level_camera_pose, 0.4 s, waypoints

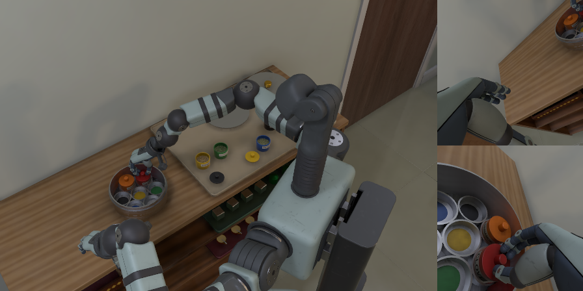R -256 1252 1035, 0 100 0, -99 0 11, 18, tips 12 24 104, 20 55 105, 5 54 105, -8 34 52. L -285 1069 615, 0 100 -1, 82 -1 -58, 81, tips 13 10 103, 18 -89 104, 3 -89 105, -11 -90 102. Base. Camera 1310, 0 73 68, 100 0 0
R436813509500600500401500511018t500500500i500500500m500500500r500500500 L429767404500600499582499442081t500500500i500500500m500500500r500500500 B500500500

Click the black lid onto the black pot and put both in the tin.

R439804509500600500400500509026t500496500i500504500m500504500r500500503
